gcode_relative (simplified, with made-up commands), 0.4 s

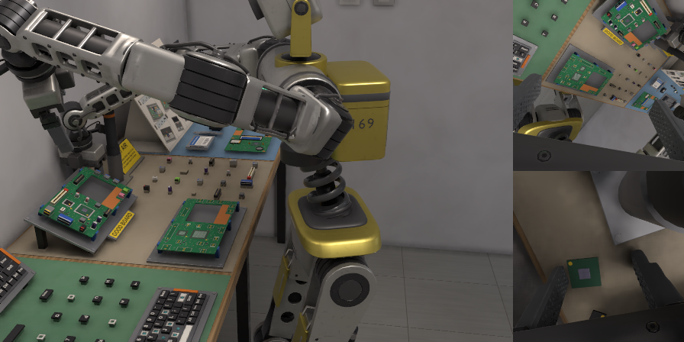R 547 -372 863, -5 -12 -99, -92 39 0, 65. L 474 180 1243, -9 -54 -83, 16 -83 53, 110. Base. Camera 263 1163 1569, -10 -91 -41, -99 12 -2

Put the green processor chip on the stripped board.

T1 G91 G1 X0.0 Y0.0 Z0.0 A0.0 B0.0 C0.0 S59.3
